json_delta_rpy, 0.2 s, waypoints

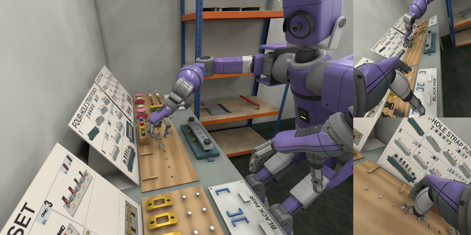R 635 -103 62, 0 0 -100, 100 1 0, 22, tips 15 28 124, 23 65 126, 6 65 125, -10 40 66. L 411 315 186, 0 -1 -100, -59 81 -1, 96, tips 15 12 123, 21 -106 124, 4 -106 125, -13 -107 122. Base. Camera 696 554 478, -18 -88 -45, -98 21 -3

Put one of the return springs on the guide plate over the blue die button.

{"right": {"position": {"x": 0.0, "y": -0.4, "z": -23.6}, "rotation": {"roll": -0.3, "pitch": 0.0, "yaw": 0.4}, "grip": 0.22, "thumb": {"thumb_x": 0.1, "thumb_y": 1.4, "thumb_z": 0.0}, "index": {"index_x": 0.0, "index_y": -2.0, "index_z": 0.0}, "middle": {"middle_x": 0.0, "middle_y": -2.0, "middle_z": 0.0}, "ring": {"ring_x": 0.0, "ring_y": 0.0, "ring_z": 0.1}}, "left": {"position": {"x": 0.1, "y": -0.1, "z": 0.0}}, "base": {"forward": -0.2, "left": -0.1, "turn_left": 0.0}}
